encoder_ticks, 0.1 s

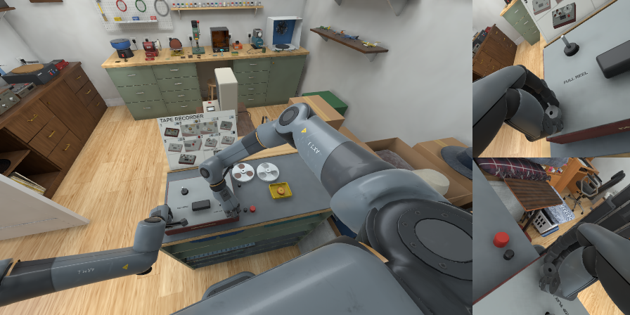R joints 80 31 -118 73 -57 75 26, 402 -102 87, 0 0 -100, -96 -29 0, 20, tips 17 28 123, 25 66 125, 6 63 125, -13 40 66. L joints 53 62 -108 121 1 -65 119, 437 157 85, 0 1 -100, -99 -14 0, 17, tips 17 -29 124, 25 -63 125, 6 -63 125, -13 -57 121. Torso joints 830. Base. Head -19 49. Camera 124 -25 752, 62 -22 -75, -33 -94 0
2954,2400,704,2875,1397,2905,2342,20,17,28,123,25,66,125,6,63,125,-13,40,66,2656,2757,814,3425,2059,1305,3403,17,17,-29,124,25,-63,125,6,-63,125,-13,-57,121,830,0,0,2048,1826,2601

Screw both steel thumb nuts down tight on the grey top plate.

2911,2486,727,2904,1498,2811,2509,3,17,35,122,25,61,123,6,60,123,-13,40,64,2706,2832,756,3388,1939,1600,3243,2,18,-40,121,24,-56,123,6,-59,124,-13,-57,121,831,0,0,2048,1827,2602
